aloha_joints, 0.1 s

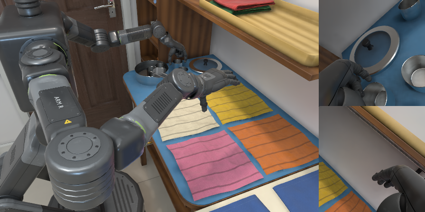R joints 90 85 -95 128 -144 28 -124, 478 -280 1022, 47 17 -86, 81 29 50, 96, tips 15 -12 123, 21 106 124, 4 106 125, -13 107 122, -28 104 102. L joints 44 34 -29 68 41 -60 5, 624 343 805, 0 -1 -100, -100 7 0, 50, tips 15 -3 125, 15 -91 125, 6 -44 74, -10 -40 66, -22 -39 59. Torso joints 292. Base. Camera 105 -822 1470, 26 75 -61, 94 -35 -3
[0.770, 0.598, -0.498, 1.182, 0.715, -1.046, 0.094, 0.52, 0.015, -0.003, 0.125, 0.015, -0.091, 0.125, 0.006, -0.044, 0.074, -0.010, -0.040, 0.066, -0.022, -0.039, 0.059, 1.573, 1.479, -1.652, 2.226, -2.517, 0.497, -2.173, 1.00, 0.015, -0.012, 0.123, 0.021, 0.106, 0.124, 0.004, 0.106, 0.125, -0.013, 0.107, 0.122, -0.028, 0.104, 0.102, 0.292, 0.000, 0.000, 0.000]

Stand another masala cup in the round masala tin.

[0.770, 0.598, -0.498, 1.182, 0.715, -1.046, 0.094, 0.46, 0.015, -0.006, 0.125, 0.015, -0.086, 0.125, 0.006, -0.044, 0.074, -0.010, -0.040, 0.066, -0.021, -0.039, 0.059, 1.573, 1.479, -1.652, 2.226, -2.517, 0.497, -2.173, 1.00, 0.015, -0.012, 0.123, 0.021, 0.106, 0.124, 0.004, 0.106, 0.125, -0.013, 0.107, 0.122, -0.028, 0.104, 0.102, 0.292, 0.000, 0.000, 0.000]
